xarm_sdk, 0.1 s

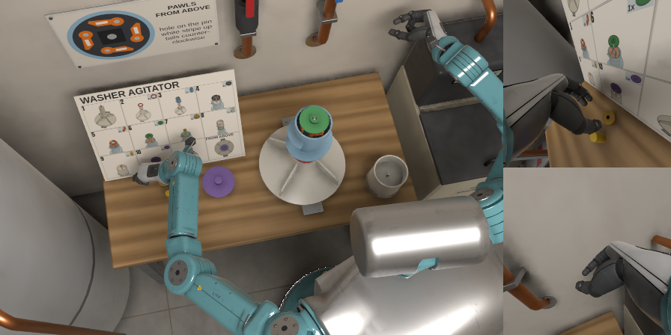R 569 -377 392, 67 47 -57, 58 -82 0, 7, tips 15 31 124, 15 62 126, 7 44 74. L 642 306 62, 0 0 -100, -57 -82 0, 42, tips 15 -18 125, 24 -76 125, 7 -75 125. Base. Camera 109 316 1541, 27 -17 -95, -52 -86 0
right.set_servo_cartesian([568.8, -377.4, 391.7, 180.0, -55.1, 35.1])
right.set_gripper_position(62)
right.move_thumb(15.3, 31.0, 124.4)
right.move_index(15.2, 62.4, 125.5)
right.move_middle(6.6, 43.7, 74.0)
left.set_servo_cartesian([642.5, 305.5, 62.0, -179.9, -0.2, -35.1])
left.set_gripper_position(373)
left.move_thumb(14.9, -18.2, 124.5)
left.move_index(23.7, -75.6, 125.3)
left.move_middle(6.8, -75.1, 125.3)
base.move(0.0, 0.0, 0.0)

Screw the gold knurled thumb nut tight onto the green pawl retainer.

right.set_servo_cartesian([568.6, -377.2, 391.8, 180.0, -55.1, 35.1])
right.set_gripper_position(61)
right.move_thumb(15.4, 30.8, 124.4)
right.move_index(16.0, 62.2, 125.6)
right.move_middle(6.6, 43.7, 73.3)
left.set_servo_cartesian([643.5, 301.4, 55.9, -179.9, -0.2, -35.1])
left.set_gripper_position(375)
left.move_thumb(14.9, -18.8, 124.5)
left.move_index(23.9, -76.1, 125.3)
left.move_middle(6.9, -75.2, 125.3)
base.move(0.0, 0.1, 0.0)
